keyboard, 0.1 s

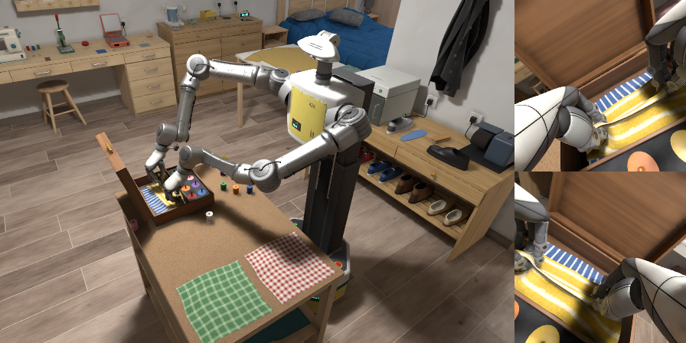R -434 998 1276, 19 98 0, -79 15 -59, 0, tips 19 52 132, 28 61 137, 6 59 135, -11 52 132. L -340 1000 1161, 6 98 18, 79 -15 59, 0, tips 19 -52 132, 27 -62 137, 5 -58 135, -12 -53 131. Base. Camera 1054, 1 59 81, 100 -2 0

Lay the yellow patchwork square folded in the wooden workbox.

R> d2 f1 w1 i1 l1 L> d2 f1 w1 i1 l1 index 0 1 0
